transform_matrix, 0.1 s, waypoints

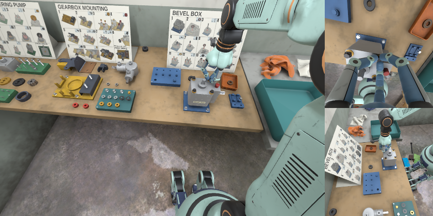R 468 -9 141, 0 0 -100, -42 -91 0, 7, tips 0 -11 147, 12 4 147, -8 8 146. Camera 48 210 560, 53 0 -85, 0 -100 0
matrix: 0.909 -0.417 0.004 0.468 -0.417 -0.909 -0.001 -0.009 0.004 -0.001 -1.000 0.141; gripper: 0.007; thumb: 0.000 -0.011 0.147; index: 0.012 0.004 0.147; middle: -0.008 0.008 0.146

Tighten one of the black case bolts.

matrix: 0.678 -0.735 0.003 0.469 -0.735 -0.678 -0.001 -0.010 0.003 -0.002 -1.000 0.141; gripper: 0.000; thumb: 0.000 0.000 0.140; index: -0.007 -0.001 0.137; middle: 0.002 -0.007 0.137
